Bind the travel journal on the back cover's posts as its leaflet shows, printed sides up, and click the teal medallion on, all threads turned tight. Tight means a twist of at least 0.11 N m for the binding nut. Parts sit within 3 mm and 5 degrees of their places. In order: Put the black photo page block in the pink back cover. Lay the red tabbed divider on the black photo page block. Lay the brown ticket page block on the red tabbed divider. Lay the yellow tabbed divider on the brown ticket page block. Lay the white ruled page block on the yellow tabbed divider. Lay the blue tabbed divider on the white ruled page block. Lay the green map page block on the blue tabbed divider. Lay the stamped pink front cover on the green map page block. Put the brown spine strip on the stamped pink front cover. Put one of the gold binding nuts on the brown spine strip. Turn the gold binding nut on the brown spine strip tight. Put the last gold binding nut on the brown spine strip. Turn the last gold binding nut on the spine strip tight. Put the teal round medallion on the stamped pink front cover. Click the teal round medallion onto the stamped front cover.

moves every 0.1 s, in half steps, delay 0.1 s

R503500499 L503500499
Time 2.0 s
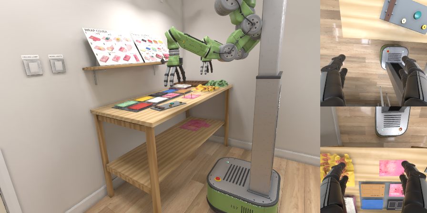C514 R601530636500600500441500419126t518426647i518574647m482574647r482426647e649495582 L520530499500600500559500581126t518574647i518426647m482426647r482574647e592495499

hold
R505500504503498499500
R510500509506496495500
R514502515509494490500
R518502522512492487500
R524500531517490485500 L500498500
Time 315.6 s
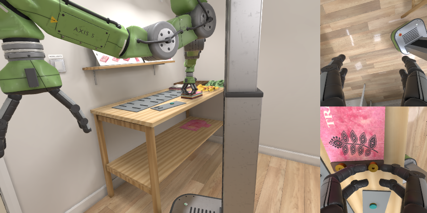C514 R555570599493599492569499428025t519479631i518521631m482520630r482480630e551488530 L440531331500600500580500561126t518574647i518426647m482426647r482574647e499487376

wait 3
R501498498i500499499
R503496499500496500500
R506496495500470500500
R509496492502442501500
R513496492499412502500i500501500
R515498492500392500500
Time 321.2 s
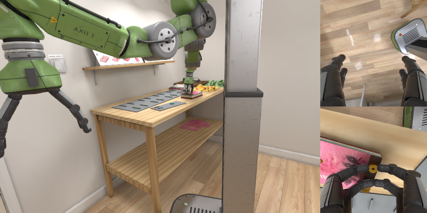C514 R554571605491599505446500416014t519485630i518515629m482505629r482494629e551501525 L440531331500600500580500561126t518574647i518426647m482426647r482574647e499487376

R515498507500618500500t499513493m500482488
R518498503500618500500
R517498499501618498500
R518498495501618498500
R517500493500618500500
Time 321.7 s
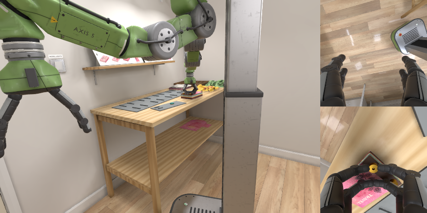C514 R559571607501599510400500510014t518485630i518515630m482505629r482495629e550499524 L440531331500600500580500561126t518574647i518426647m482426647r482574647e499487376

R514500488500618500500
R513500485500618500500
R509500484500618500500
R505500483500618500500
R503500482500618500500
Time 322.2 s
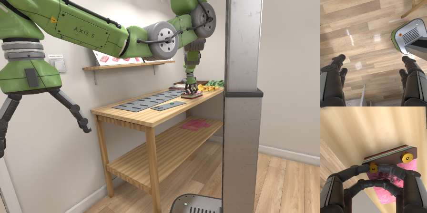C514 R562571604510599504463500593014t518486630i518515630m482505629r482495629e549496525 L440531331500600500580500561126t518574647i518426647m482426647r482574647e499487376

R500500481500618500500
R495500482498620499500
R492500485498618499500
R490500486500618500500
R487500489500618500500
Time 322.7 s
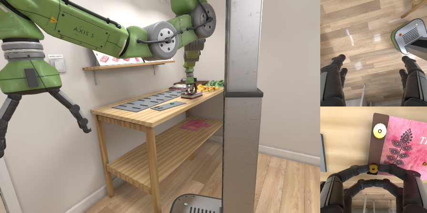C514 R562571599508599493566500575014t518486630i518515630m482505629r482495629e550491529 L440532331500600500580500561126t518574647i518426647m482426647r482574647e499487376

R485500493499618502500
R484500497499618502500
R483500501500618500500
R484498503500616500500
R488498505500600500500
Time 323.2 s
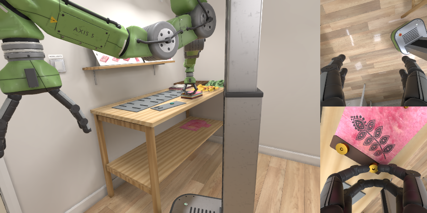C514 R557571598498599490597500476014t518486630i518515630m482505629r482495629e550486531 L440532331500600500580500561126t518574647i518426647m482426647r482574647e499487376

R492500506499576502500
R497500503499542502500
R500498500500516500500
hold
hold
